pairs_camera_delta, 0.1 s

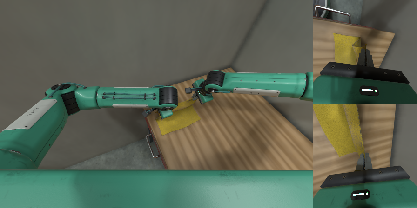R 208 -35 751, -13 26 96, -37 -91 20, 3. L 16 33 705, -13 26 96, -37 -91 20, 3. Base. Head 0 54. Camera 1511, 0 -58 -82

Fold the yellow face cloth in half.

R: position x=+11 y=+23 z=-9 rotation rx=+3.7 ry=-1.3 rz=+0.9 grip=-3 | L: position x=+12 y=+24 z=-10 rotation rx=+3.5 ry=-1.5 rz=+1.1 grip=-1 | base forward=+0 left=+0 turn_left=+0.0
